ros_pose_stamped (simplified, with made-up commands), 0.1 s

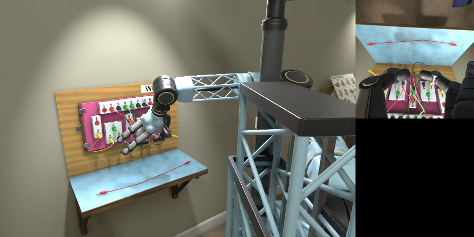R -430 532 953, -27 43 -86, -84 -53 0, 21, tips 0 -23 158, 30 124 157, 0 21 160, -30 124 157. Base. Camera -307 -419 1342, -1 96 -29, 100 0 -1
pose: {position: {x: -0.4302, y: 0.5324, z: 0.9526}, orientation: {x: -0.846, y: 0.465, z: 0.228, w: 0.126}}
gripper: {position: 0.0205}
thumb: {thumb_x: 0.0000, thumb_y: -0.0229, thumb_z: 0.1580}
index: {index_x: 0.0303, index_y: 0.1243, index_z: 0.1573}
middle: {middle_x: 0.0000, middle_y: 0.0210, middle_z: 0.1603}
ring: {ring_x: -0.0303, ring_y: 0.1244, ring_z: 0.1566}
base: {forward: 0.0000, left: 0.0000, turn_left: 0.000}

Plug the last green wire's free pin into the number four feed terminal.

pose: {position: {x: -0.4279, y: 0.5306, z: 0.9591}, orientation: {x: -0.843, y: 0.470, z: 0.232, w: 0.125}}
gripper: {position: 0.0204}
thumb: {thumb_x: 0.0000, thumb_y: -0.0234, thumb_z: 0.1576}
index: {index_x: 0.0303, index_y: 0.1246, index_z: 0.1570}
middle: {middle_x: 0.0000, middle_y: 0.0209, middle_z: 0.1604}
